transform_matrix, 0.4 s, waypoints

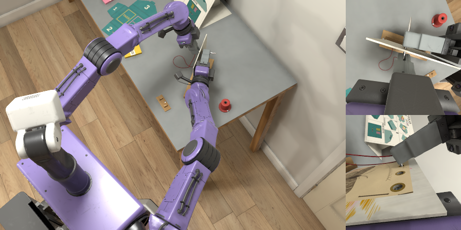R 724 161 999, 84 55 0, 1 0 100, 4. L 703 202 1003, 18 -28 -94, -83 -55 0, 4. Base. Camera 69 -381 2162, 29 34 -89, 71 -71 -4
right matrix: -0.547 0.007 0.837 0.724 0.837 -0.005 0.547 0.161 0.007 1.000 -0.003 0.999; gripper: 0.004
left matrix: 0.520 -0.835 0.182 0.703 -0.786 -0.551 -0.282 0.202 0.335 0.004 -0.942 1.003; gripper: 0.004
base: 0.000 0.000 0.000

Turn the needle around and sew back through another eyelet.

right matrix: -0.546 0.006 0.838 0.726 0.838 -0.003 0.546 0.158 0.006 1.000 -0.003 0.999; gripper: 0.000
left matrix: 0.520 -0.835 0.181 0.704 -0.787 -0.550 -0.280 0.202 0.333 0.003 -0.943 1.004; gripper: 0.016
